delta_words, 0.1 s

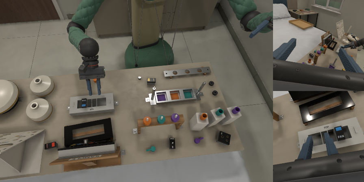R -197 731 389, 5 74 -67, -100 0 -8, 31. L 424 407 390, -78 18 -60, -61 5 79, 110. Camera 835, 0 88 48, 100 0 0

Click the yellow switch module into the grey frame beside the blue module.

R right 47 up 5 away 20 tipaway 1 cw 1 open 37 L right 0 tipaway 0
